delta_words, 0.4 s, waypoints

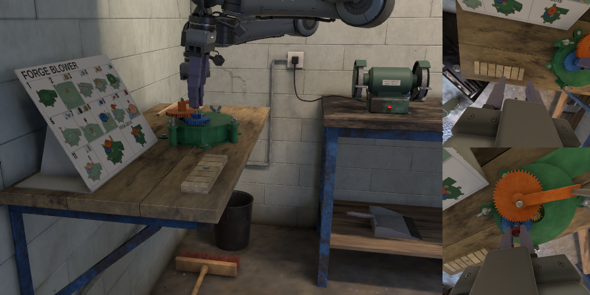R -77 245 1288, 0 100 0, 45 0 89, 18. L -60 147 1061, -12 99 3, 23 0 97, 44. Base. Camera 1217, 0 29 96, 100 0 0

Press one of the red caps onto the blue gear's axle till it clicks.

R right 1 down 5 near 1 tipaway 0 close 17 B500500500
